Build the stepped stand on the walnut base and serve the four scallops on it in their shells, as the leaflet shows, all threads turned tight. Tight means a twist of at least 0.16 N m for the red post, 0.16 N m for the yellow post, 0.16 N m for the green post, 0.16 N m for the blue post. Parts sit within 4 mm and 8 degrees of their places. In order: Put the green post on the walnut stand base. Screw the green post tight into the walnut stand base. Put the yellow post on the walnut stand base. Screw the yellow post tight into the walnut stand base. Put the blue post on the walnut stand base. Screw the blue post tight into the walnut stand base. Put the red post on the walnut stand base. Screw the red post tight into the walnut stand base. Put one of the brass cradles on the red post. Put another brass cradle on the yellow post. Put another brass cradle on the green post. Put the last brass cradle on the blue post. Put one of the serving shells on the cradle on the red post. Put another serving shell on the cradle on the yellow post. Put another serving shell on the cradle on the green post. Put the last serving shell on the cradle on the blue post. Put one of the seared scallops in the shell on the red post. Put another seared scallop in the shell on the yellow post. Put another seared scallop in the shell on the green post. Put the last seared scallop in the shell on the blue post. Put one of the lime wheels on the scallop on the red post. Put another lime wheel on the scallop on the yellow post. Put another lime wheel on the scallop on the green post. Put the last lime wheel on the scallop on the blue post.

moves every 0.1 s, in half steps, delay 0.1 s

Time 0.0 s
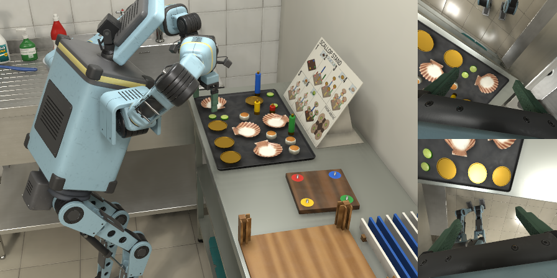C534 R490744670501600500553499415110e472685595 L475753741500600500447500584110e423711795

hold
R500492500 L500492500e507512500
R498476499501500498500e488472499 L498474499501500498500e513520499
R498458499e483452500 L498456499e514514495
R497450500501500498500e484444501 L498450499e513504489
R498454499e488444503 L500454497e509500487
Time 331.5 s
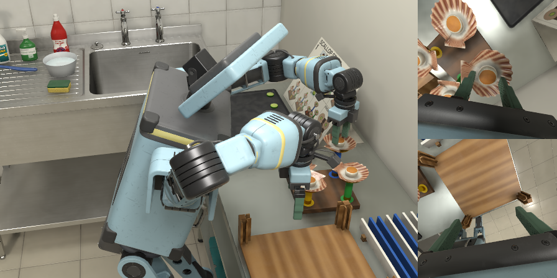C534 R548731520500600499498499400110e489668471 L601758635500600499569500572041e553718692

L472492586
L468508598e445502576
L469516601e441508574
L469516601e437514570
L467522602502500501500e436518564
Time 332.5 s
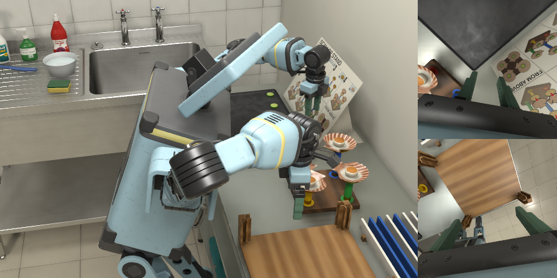C534 R548731520500600499498499400110e489668471 L585762685500600500569500572040e522723726

L469520601
L469520601
L467518602
L467518602
L469520601
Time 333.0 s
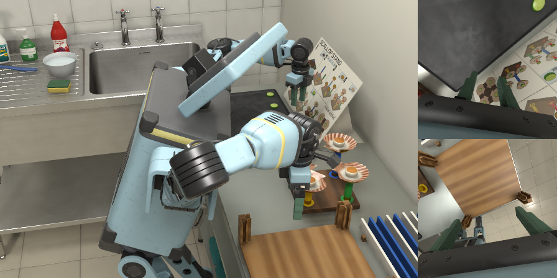C534 R548731520500600499498499400110e489668471 L576767713500600500569500572040e504725734

L469520601
L467522600
L467528600501500498500
L469536596
L471546590
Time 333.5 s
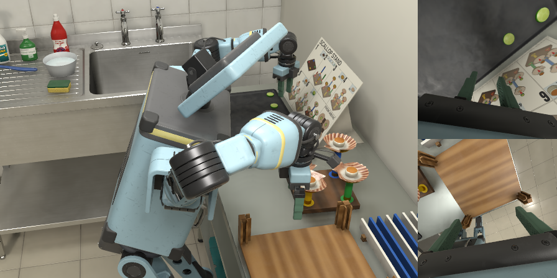C534 R548731520500600499498499400110e489668471 L567773740500600500569500572040e491726737

L475560578
L480572565
L488568541
L493558520
L498532503
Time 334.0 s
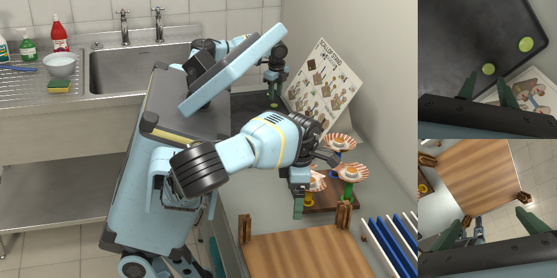C534 R548731520500600499498499400110e489668471 L561789759500600500569500572040e488728737

hold
hold
hold
L502500501
L502504501
L501510498
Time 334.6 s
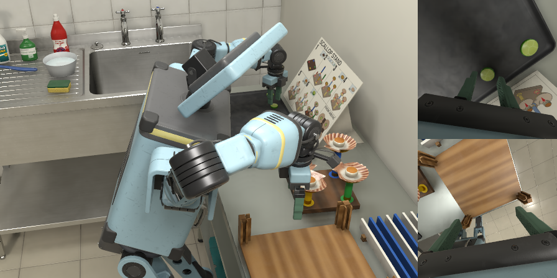C534 R548731520500600499498499400110e489668471 L560794760500600500569500572040e488728737

L501512498
L501512498
L500512500
L500512500
L500510500
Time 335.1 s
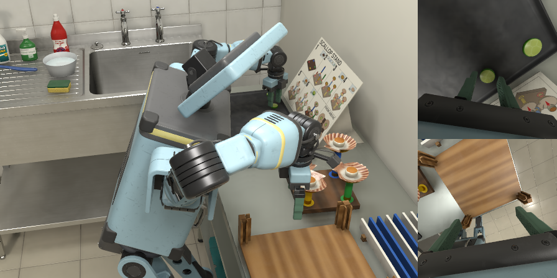C534 R548731520500600499498499400110e489668471 L561796760500600500569500572040e489728737

L500510500
L500508500
hold
hold
L499500502500500500497
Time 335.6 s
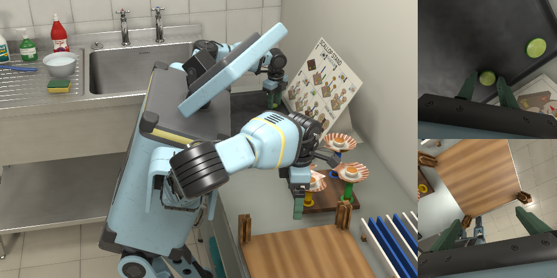C534 R548731520500600499498499400110e489668471 L561799760500600500569500572040e489729737

L499500502500500500496
hold
L500500500500500500497
hold
L500500500500500500497
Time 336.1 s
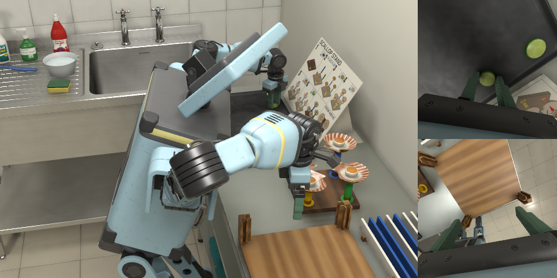C534 R548731520500600499498499400110e489668471 L561799760500600500569500572033e489729737

hold
L500500500500500500497
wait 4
L501480491
L502462477
L503460448
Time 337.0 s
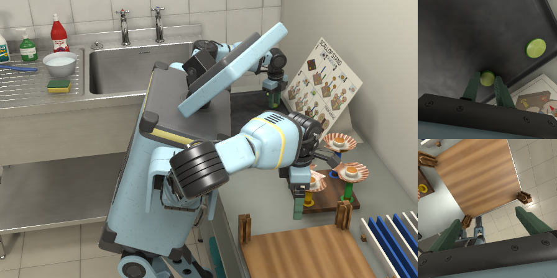C534 R548731520500600499498499400110e489668471 L560798760500600500569500572030e489729737

L506464418
L506470403
L505476398
L507480396499500502500
L507482396
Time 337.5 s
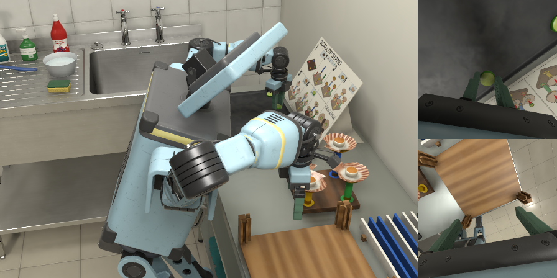C534 R548731520500600499498499400110e489668471 L562788738500600501569499572030e486727737

L505482398
L505482398
L507480396
L508480397
L507480399
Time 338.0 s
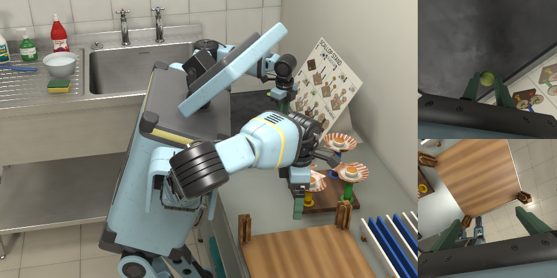C534 R548731520500600499498499400110e489668471 L564783710500600501569499572030e492728737

L507482396e559498486
L505482398e562498483
L505480398499500502500
L505482395
L507482396
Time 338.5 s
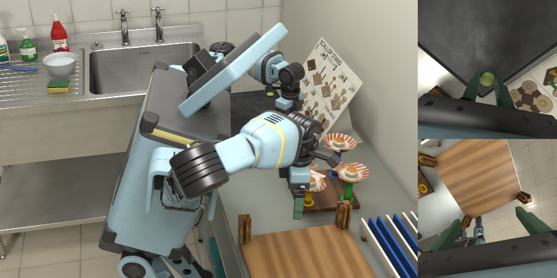C534 R548731520500600499498499400110e489668471 L565778682500600501569499572030e509729732

L507480399
L505480398
L505482398e580492445
L505484398e578488438
L507486399
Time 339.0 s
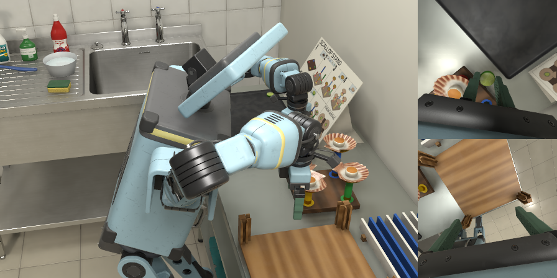C534 R548731520500600499498499400110e489668471 L567773654500600500569500572030e531729720

L505492405
L504508426
L504518451
L502516477
hold
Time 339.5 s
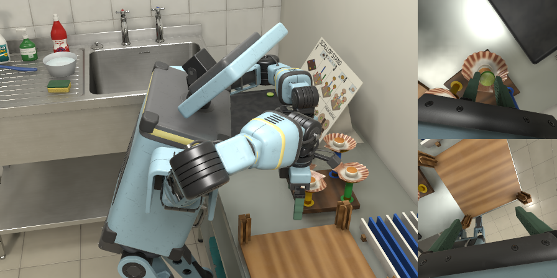C534 R548732520500600499498499400110e489668471 L569773631500600500569500572030e546729703

hold
hold
L500510500
L502520501
L500520503
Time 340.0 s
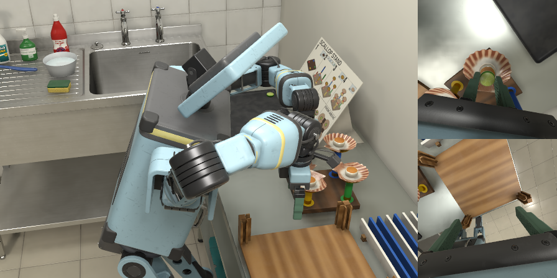C534 R548731520500600499498499400110e489668471 L569774631500600500569500572030e547730703

L502514501
L500508500
L500502500500500500510
L500500500
hold
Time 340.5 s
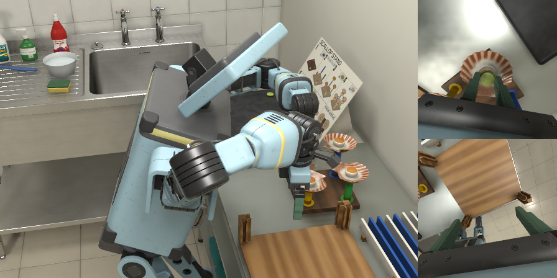C534 R548731520500600499498499400110e489668471 L569777631500600500569500572030e546732703

hold
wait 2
L499482502
L497464510
L491466540
L484482573e450486558
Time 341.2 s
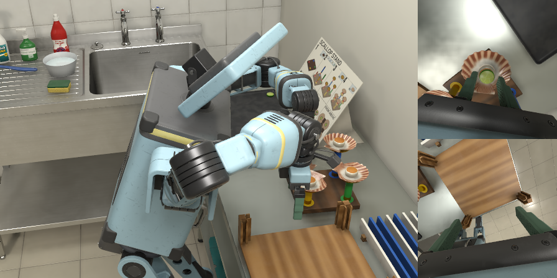C534 R548731520500600499498499400110e489668471 L569774632500600500569500572040e546730704

L482498593e433492572
L480506599
L477514600
L475514598
L473518599
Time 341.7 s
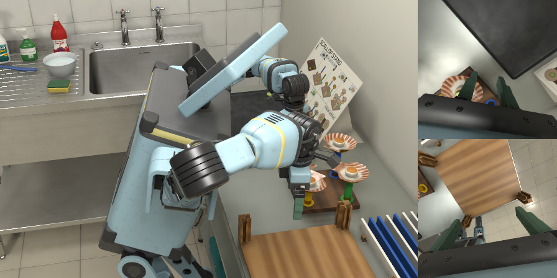C534 R548731520500600499498499400110e489668471 L564773656500600500569500572040e528729722

L470516599
L465516598500500500500
L462516596
L459516594
L454516590
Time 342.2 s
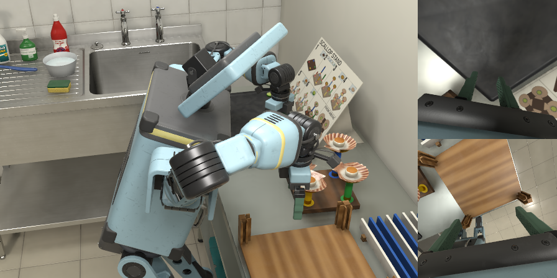C534 R548731520500600499498499400110e489668471 L555777682500600500569500572040e499728735

L449516587
L445518586
L438518581e392484495
L432516579e392490488
L430516575
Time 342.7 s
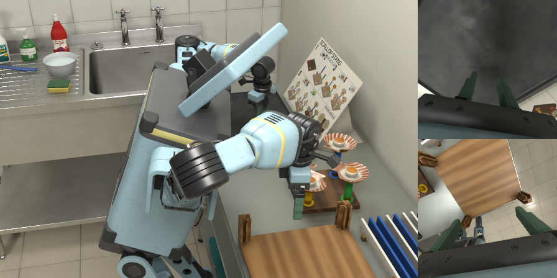C534 R548731520500600499498499400110e489668471 L540782706500600500569500572040e470723737

L428516571501500498500
L424516571
L422518569e417488464
L424522566e427494464
L432526562e442496468
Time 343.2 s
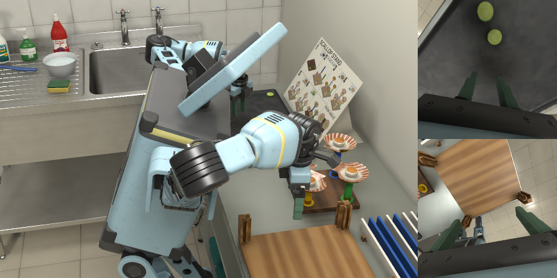C534 R548732520500600499498499400110e489667471 L519786726500600500570500572040e444719730

L449530547
L467532528
L485522514
hold
hold
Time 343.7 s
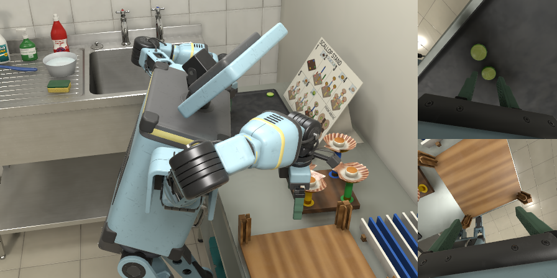C534 R548731520500600499498499400110e489668471 L507794736500600500570500572040e435719724

hold
L500502500
L502506501
L502510501
L502512501
L500512503
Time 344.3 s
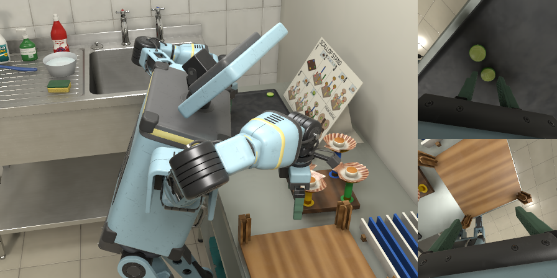C534 R548731520500600499498499400110e489668471 L508795737500600500570500572040e435719725

L500510503
L500510500
L500512500
L500510500
hold
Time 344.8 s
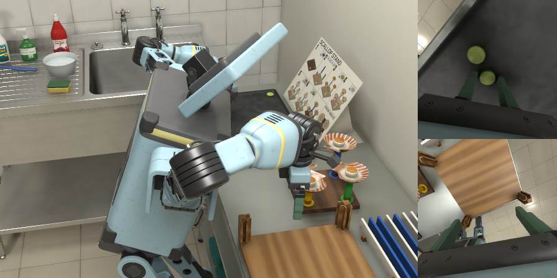C534 R548731520500600499498499400110e489668471 L508798737500600500570500572040e436719725

hold
L501500498500500500497
L501500498500500500496
L500500500500500500497
hold
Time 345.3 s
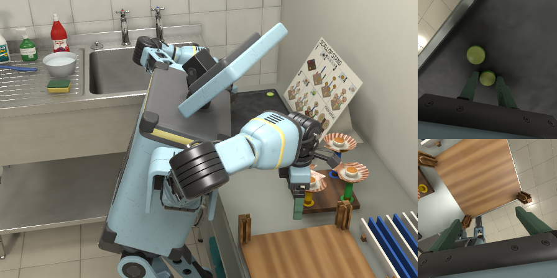C534 R548731520500600499498499400110e489668471 L508799737500600500570500572036e436719725

L500500500500500500497
hold
L500500500500500500497
hold
hold
L508480493e500504500
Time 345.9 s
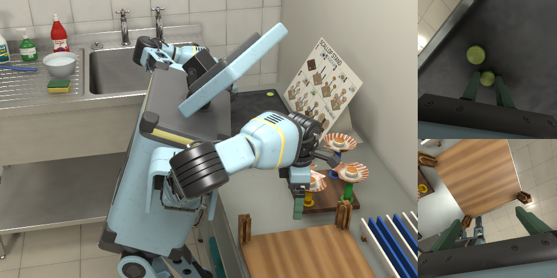C534 R548731520500600499498499400110e489668471 L508799737500600500570500572030e436719725

L520462483e505502504
L542458463e524502515
L563464444e547506527
L576472434e567510534
L577478428e581512535
